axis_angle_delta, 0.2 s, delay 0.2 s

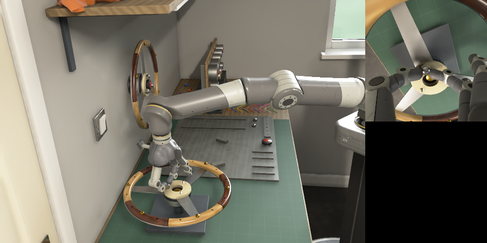R 760 -305 129, -3 -1 -100, -92 -38 3, 12, tips 0 -19 159, 30 96 176, 0 16 161, -30 96 176. Base. Camera 1310 634 879, -50 -75 -43, -81 58 -6

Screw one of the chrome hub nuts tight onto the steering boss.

position: 0.2 -0.2 0.0; rotation: 0.00 0.00 -1.00 38.4; gripper: 0.0; thumb: 0.0 2.0 -1.4; index: 0.0 0.0 0.0; middle: 0.0 -3.1 -2.2; ring: 0.0 -0.1 0.0
base: 0.0 0.0 0.0
